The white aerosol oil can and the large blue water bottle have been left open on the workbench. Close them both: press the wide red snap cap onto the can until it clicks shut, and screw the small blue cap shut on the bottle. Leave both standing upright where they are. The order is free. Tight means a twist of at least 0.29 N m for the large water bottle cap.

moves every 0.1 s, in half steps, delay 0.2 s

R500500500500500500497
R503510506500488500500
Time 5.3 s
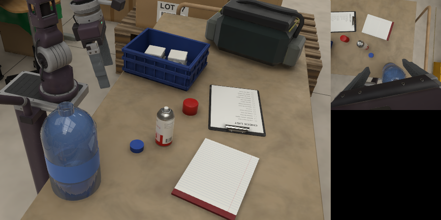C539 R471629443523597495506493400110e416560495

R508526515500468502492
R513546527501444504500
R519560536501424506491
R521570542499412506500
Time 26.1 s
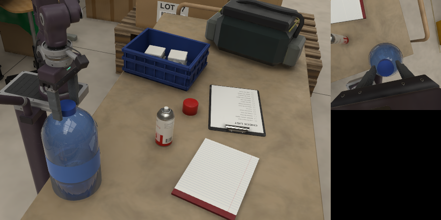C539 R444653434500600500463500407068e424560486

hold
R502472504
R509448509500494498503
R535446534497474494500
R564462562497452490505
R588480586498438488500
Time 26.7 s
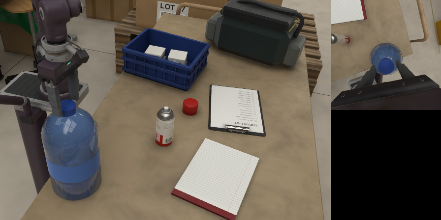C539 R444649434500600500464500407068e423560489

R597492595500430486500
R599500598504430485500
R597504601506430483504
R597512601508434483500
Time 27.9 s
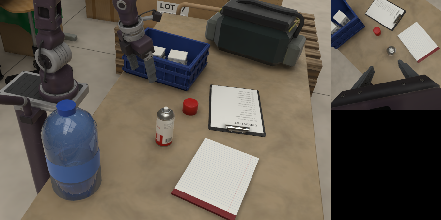C539 R496655486521596519566501425081e430560488

R577584579514492484500
R572584577514494486500
R572586576514496486504
R572586577514496486500
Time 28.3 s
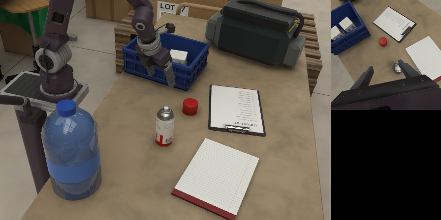C539 R511670502527592530573500432085e450564483

R574586575514496486500
R570590574514496486500
R563592567514496486500
R552586558513496488500
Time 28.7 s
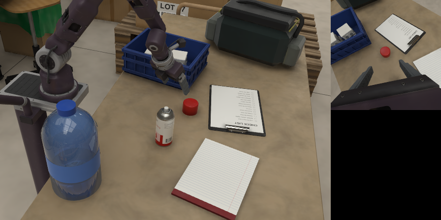C539 R525688517533586539576500435089e473577480

R542578547511498491500
R528562533509498493500
R519546520507498493500e534560484
R509524511e517532490
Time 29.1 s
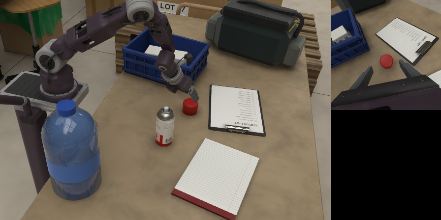C539 R535705529537581546578500437089e491596476

hold
hold
hold
hold
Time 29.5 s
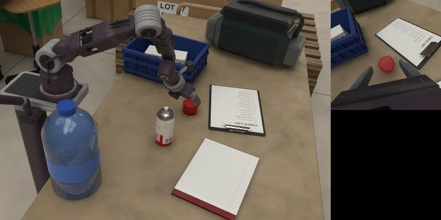C539 R538711532539578549578500438089e496604474

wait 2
R507518507
R514534512500500500495
R518548518
R518550518500500500492
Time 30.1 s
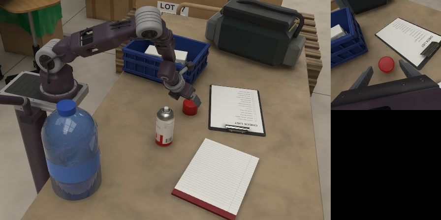C539 R539713532539578549578500438089e496605474

R514548518
R512540517
R510530513
R507522509
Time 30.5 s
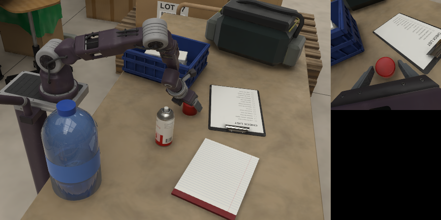C539 R542722536539578549578500438081e501615477

R504512503
hold
hold
R500500500500502500474
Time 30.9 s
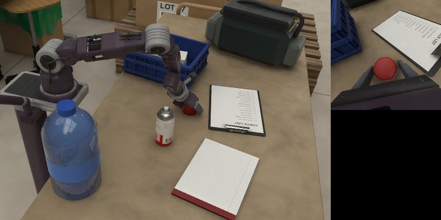C539 R543726538539578549578500438081e503619479

hold
hold
hold
hold
hold
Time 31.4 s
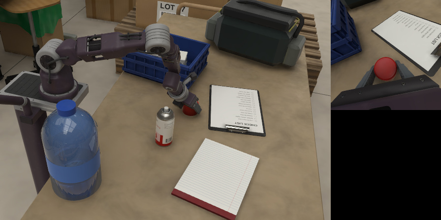C539 R543726538539578549578500437063e503619479

hold
hold
R498476498500510498494
R497448494500524498500
R495418489500540500500
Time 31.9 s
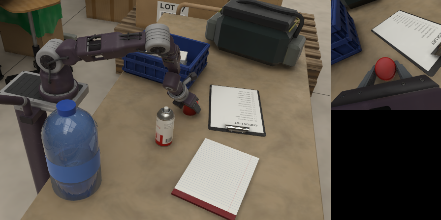C539 R543726538540578549578500437060e503619479

R492402485500550500500
R485392478500558500500e444388553
R476390469500562500500e431386559
R462398458500566500500
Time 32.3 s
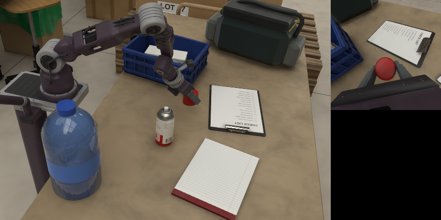C539 R542709535552577536557500418059e498606483

R449408450500568502500
R436426440500568502500
R427440435500566502500
R427460437498556500500
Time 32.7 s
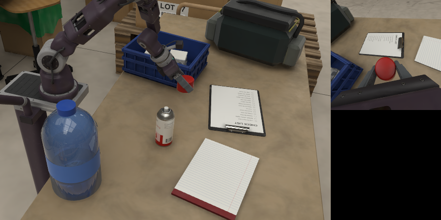C539 R534690526562577511516501401059e484586492

R434474444498546500500
R448486458498534502500
R464492470498524502500
R482496484
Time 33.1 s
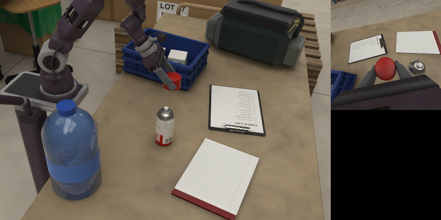C539 R520682515563577489481501402059e472576496

R493498493500506500500
hold
hold
hold
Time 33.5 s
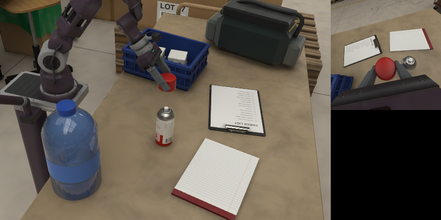C539 R517681512561578483473500404059e470574497

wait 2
R499500476
R500502450
R500500421
R499502409
R498508407
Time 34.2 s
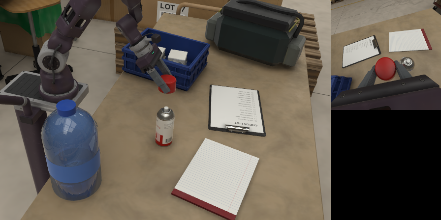C539 R517681507561578484473501404059e469574495

R498518420
R499532446
R498544472
R499546490
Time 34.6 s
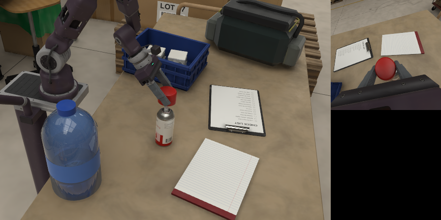C539 R517683490561578484473501404059e467573486

R500536498498500500500
R500520500
hold
R500500500
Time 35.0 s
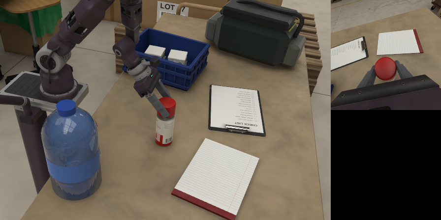C539 R517691487561578483473500404062e477580483

hold
hold
R500504500
R500510500500502502500
R500514500
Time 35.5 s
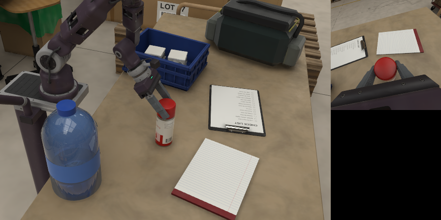C539 R517692487561578483473500404064e478581483

R500514500
R500516500
R500520500
hold
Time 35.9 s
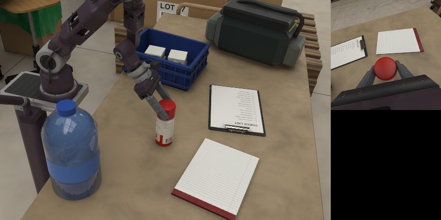C539 R517693487560578483472500404065e480582483

hold
R500510500
R500502500500500500527
R500500500
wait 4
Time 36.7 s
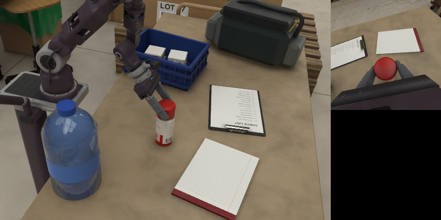C539 R517693487560578482472500404069e480582483

R500496500
R492480501
R482458504
R471430508
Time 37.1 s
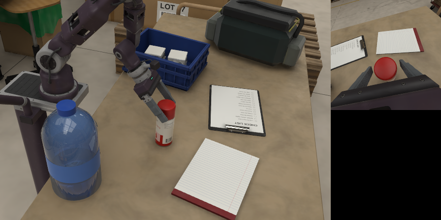C539 R517693487560578482472500404092e480582483

R465414510
R463410509
R467418510
R475438509
